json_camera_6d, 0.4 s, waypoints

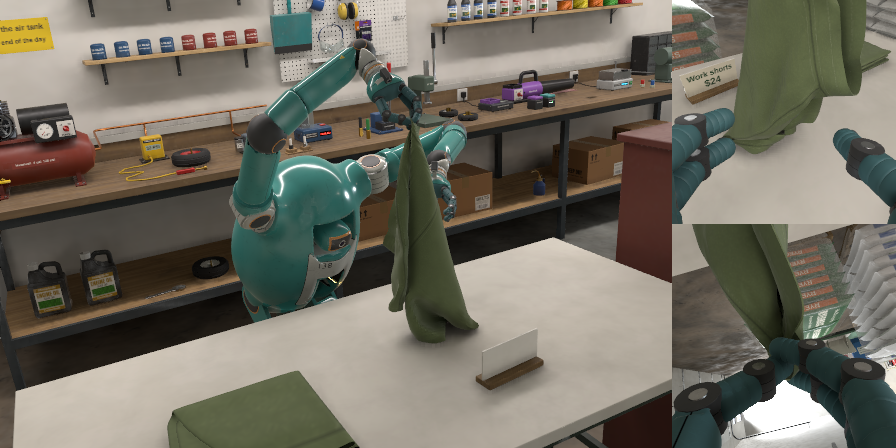R 165 -227 1371, 45 77 -46, 89 -38 24, 0, tips 0 -2 142, 12 -1 143, -12 8 146. L 254 -28 1653, -21 66 -72, -97 -2 26, 69, tips 0 44 145, 12 -42 147, -12 -43 147. Base. Camera 781, -8 -94 -33
{"right": {"position": [0.165, -0.227, 1.371], "rotation": [-0.009, 0.515, 0.857, 0.893, -0.381, 0.239], "gripper": 0.000, "thumb": [0.000, -0.002, 0.142], "index": [0.012, -0.001, 0.143], "middle": [-0.012, 0.008, 0.146]}, "left": {"position": [0.254, -0.028, 1.653], "rotation": [-0.161, -0.747, -0.645, -0.965, -0.018, 0.261], "gripper": 0.069, "thumb": [0.000, 0.044, 0.145], "index": [0.012, -0.042, 0.147], "middle": [-0.012, -0.043, 0.147]}, "base": [0.000, 0.000, 0.000]}

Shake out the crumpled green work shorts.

{"right": {"position": [0.165, -0.227, 1.371], "rotation": [-0.008, 0.516, 0.857, 0.893, -0.382, 0.238], "gripper": 0.000, "thumb": [0.000, 0.020, 0.127], "index": [0.012, -0.015, 0.135], "middle": [-0.012, -0.016, 0.133]}, "left": {"position": [0.238, -0.026, 1.638], "rotation": [-0.149, -0.705, -0.693, -0.977, -0.001, 0.212], "gripper": 0.068, "thumb": [0.000, 0.043, 0.145], "index": [0.012, -0.043, 0.147], "middle": [-0.012, -0.042, 0.147]}, "base": [0.000, 0.000, 0.000]}
